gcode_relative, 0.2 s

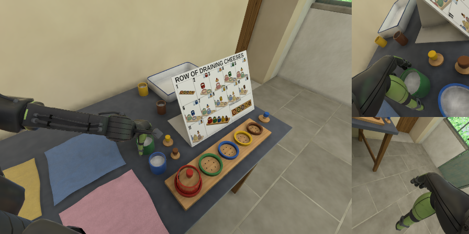R 156 -569 191, 0 0 -100, 100 0 0, 96, tips 15 -12 123, 21 106 124, 4 106 125, -13 107 122, -28 104 102. L 430 262 49, 0 0 -100, -99 -15 0, 95, tips 15 8 124, 24 -102 125, 6 -102 125, -10 -40 66, -22 -39 59. Base. Head 18 45. Camera 97 24 576, 67 22 -71, 31 -95 0

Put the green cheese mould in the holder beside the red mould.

T2 G91 G1 X0.0 Y0.0 Z0.0 A-0.2 B-0.1 C-0.2 S95.2
